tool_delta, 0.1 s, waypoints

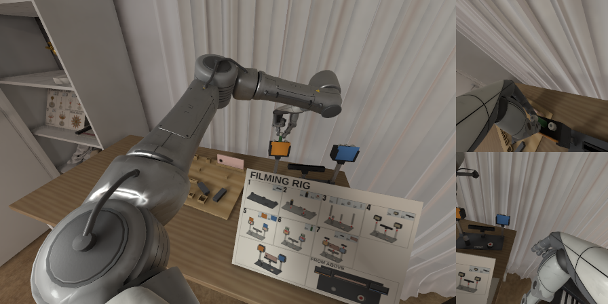R 529 266 206, -26 95 13, 56 4 83, 104, tips 9 -10 133, 25 112 135, 7 113 135, -11 113 131. L 217 328 638, -10 99 -5, 63 3 -77, 2, tips 16 -36 134, 17 -62 136, 7 -48 70, -11 -46 62. Base. Head 46 33. Camera 586, 0 55 84, 100 0 0

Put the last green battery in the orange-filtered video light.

R500500500 L501500508498500501498t499493498i501508498m500500499r500500500 B500500500 E498500
